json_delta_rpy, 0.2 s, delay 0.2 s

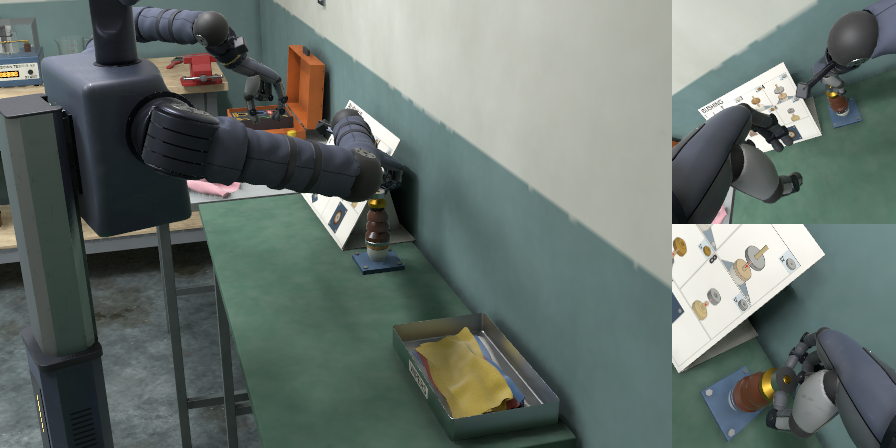R 633 74 165, 1 1 -100, 98 21 1, 18, tips 17 25 106, 17 69 109, 6 45 69, -10 42 62, -21 41 56. L 423 198 363, 0 -5 -100, -100 0 0, 33, tips 16 -22 125, 24 -71 126, 6 -71 126, -10 -40 66, -22 -39 59. Base. Camera -378 -1454 843, 47 80 -37, 86 -51 -2

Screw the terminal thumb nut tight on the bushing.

{"right": {"grip": 0.16, "thumb": {"thumb_x": -10.6, "thumb_y": 3.4, "thumb_z": 0.1}, "index": {"index_x": 8.6, "index_y": -4.6, "index_z": 0.3}}}
